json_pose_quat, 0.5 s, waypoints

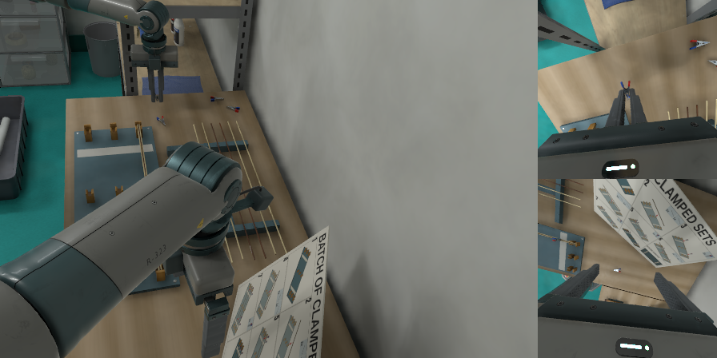R 396 -493 303, 0 0 -100, 0 -100 0, 128. L 557 361 67, 2 0 -100, 97 -26 2, 11. Base. Camera 271 -829 917, 38 62 -69, 90 -41 14
{"right": {"position": [0.396, -0.493, 0.303], "rotation": [0.001, -1.000, 0.000, 0.001], "gripper": 0.128}, "left": {"position": [0.557, 0.361, 0.067], "rotation": [0.005, 0.793, 0.609, 0.006], "gripper": 0.011}, "base": [0.000, 0.000, 0.000]}

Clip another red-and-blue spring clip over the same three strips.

{"right": {"position": [0.395, -0.493, 0.303]}, "left": {"position": [0.397, 0.380, 0.060], "rotation": [0.002, 0.758, 0.652, 0.002], "gripper": 0.007}}
